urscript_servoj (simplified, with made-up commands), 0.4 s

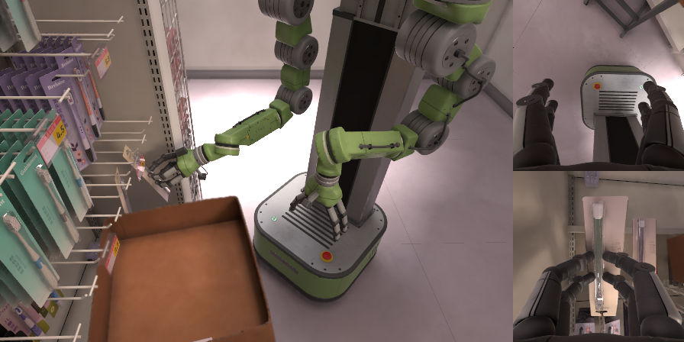R joints 3 -23 5 106 113 49 139, 481 -353 577, 71 -58 -41, 63 78 -2, 10, tips 19 -12 146, 18 13 146, -18 13 146, -18 -13 146. L joints -21 -57 61 102 129 135 -120, 277 123 591, 0 0 -100, 0 -100 0, 126, tips 18 74 147, 18 -74 147, -18 -74 147, -18 74 147. Torso joints 462. Camera 841 398 1320, -54 -49 -68, -68 73 2
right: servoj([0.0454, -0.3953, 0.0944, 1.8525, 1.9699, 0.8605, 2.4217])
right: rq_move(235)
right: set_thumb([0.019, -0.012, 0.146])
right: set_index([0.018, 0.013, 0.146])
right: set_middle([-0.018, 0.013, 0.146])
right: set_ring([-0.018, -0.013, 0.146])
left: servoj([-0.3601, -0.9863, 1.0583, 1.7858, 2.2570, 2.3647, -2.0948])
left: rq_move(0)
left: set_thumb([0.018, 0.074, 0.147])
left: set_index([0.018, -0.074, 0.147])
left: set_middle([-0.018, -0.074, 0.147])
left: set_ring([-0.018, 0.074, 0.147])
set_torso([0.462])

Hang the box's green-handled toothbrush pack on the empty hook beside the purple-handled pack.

right: servoj([0.0999, -0.2515, -0.0212, 1.6732, 1.5766, 0.6754, 2.8876])
right: rq_move(255)
right: set_thumb([0.019, -0.004, 0.143])
right: set_index([0.018, 0.002, 0.141])
right: set_middle([-0.018, 0.000, 0.141])
right: set_ring([-0.018, 0.000, 0.141])
